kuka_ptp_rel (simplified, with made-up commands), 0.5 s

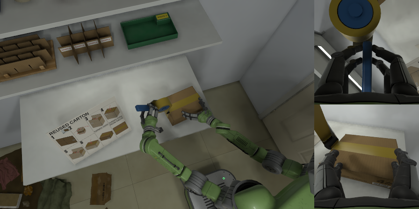R joints -34 -20 64 51 -14 -36 125, 624 101 130, 86 32 -39, 35 -94 0, 126, tips 19 -74 146, 18 74 146, -18 74 147, -18 -74 147. L joints 37 -4 55 66 78 -84 -64, 649 382 271, 90 -29 -34, -6 68 -73, 15, tips 18 17 147, 18 -14 145, -18 -15 145, -18 16 147. Torso joints 725. Base. Camera 198 504 1335, 39 -15 -91, -33 -94 1

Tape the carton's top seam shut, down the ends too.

R: PTP_REL {A1 -0.02, A2 -0.12, A3 0.04, A4 0.09, A5 -0.03, A6 0.00, A7 0.03}
R: SET_ring({ring_x 0.0, ring_y -1.0, ring_z -0.2})
L: PTP_REL {A1 6.12, A2 5.86, A3 -9.33, A4 -9.99, A5 14.26, A6 2.13, A7 -4.65}
L: GRIP(0.6)
L: SET_index({index_x 0.5, index_y -0.9, index_z 0.8})
L: SET_middle({middle_x 0.0, middle_y 1.0, middle_z -0.5})
L: SET_ring({ring_x 0.0, ring_y 1.1, ring_z 0.9})
